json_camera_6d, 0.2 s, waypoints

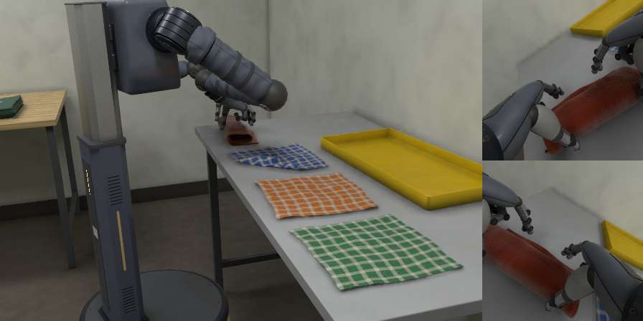R -16 -133 1859, 5 85 52, 95 -20 23, 94, tips 15 -8 124, 24 101 125, 7 101 125, -10 40 66, -21 39 59. L -41 -173 1980, 13 98 12, -99 14 -4, 93, tips 15 8 124, 24 -101 126, 6 -101 126, -10 -41 66, -21 -39 60. Base. Camera 530, -4 -95 -32
{"right": {"position": [-0.016, -0.133, 1.859], "rotation": [-0.297, -0.484, 0.823, 0.954, -0.195, 0.229], "gripper": 0.094, "thumb": [0.015, -0.008, 0.124], "index": [0.024, 0.101, 0.125], "middle": [0.007, 0.101, 0.125], "ring": [-0.010, 0.040, 0.066], "little": [-0.021, 0.039, 0.059]}, "left": {"position": [-0.041, -0.173, 1.980], "rotation": [0.056, 0.115, -0.992, -0.990, 0.137, -0.040], "gripper": 0.093, "thumb": [0.015, 0.008, 0.124], "index": [0.024, -0.101, 0.126], "middle": [0.006, -0.101, 0.126], "ring": [-0.010, -0.041, 0.066], "little": [-0.021, -0.039, 0.060]}, "base": [0.000, 0.000, 0.000]}

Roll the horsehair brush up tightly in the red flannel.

{"right": {"position": [-0.016, -0.126, 1.862], "rotation": [-0.319, -0.473, 0.821, 0.934, -0.305, 0.187], "gripper": 0.094, "thumb": [0.015, -0.008, 0.124], "index": [0.024, 0.101, 0.125], "middle": [0.007, 0.102, 0.125], "ring": [-0.010, 0.041, 0.066], "little": [-0.021, 0.039, 0.059]}, "left": {"position": [-0.040, -0.166, 1.982], "rotation": [0.034, 0.124, -0.992, -0.970, 0.244, -0.003], "gripper": 0.093, "thumb": [0.015, 0.008, 0.125], "index": [0.024, -0.100, 0.126], "middle": [0.006, -0.100, 0.125], "ring": [-0.010, -0.041, 0.066], "little": [-0.021, -0.039, 0.060]}, "base": [0.000, 0.000, 0.000]}
